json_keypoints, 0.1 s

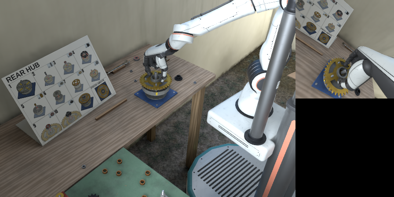R 431 291 111, 0 -1 -100, 99 14 0, 34, tips 21 28 177, 21 105 178, 9 63 101, -14 58 88, -31 56 82. Base. Camera -482 1052 957, 61 -47 -64, -62 -78 -1
{"arm": {"points": [431.5, 291.3, 230.8, 404.1, 286.7, 110.9, 458.0, 294.3, 110.7], "thumb": [21.0, 27.9, 176.8], "index": [21.1, 104.6, 177.9], "middle": [9.0, 62.6, 100.9], "ring": [-14.4, 58.2, 88.1], "little": [-30.5, 56.2, 81.6]}, "base": [0.0, 0.0, 0.000]}

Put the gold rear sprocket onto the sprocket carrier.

{"arm": {"points": [431.5, 291.0, 229.4, 400.1, 285.6, 109.6, 461.4, 294.3, 109.2], "thumb": [21.0, 22.9, 176.8], "index": [21.1, 111.6, 177.9], "middle": [9.0, 61.5, 105.9], "ring": [-14.4, 56.2, 93.1], "little": [-30.1, 56.2, 83.1]}}
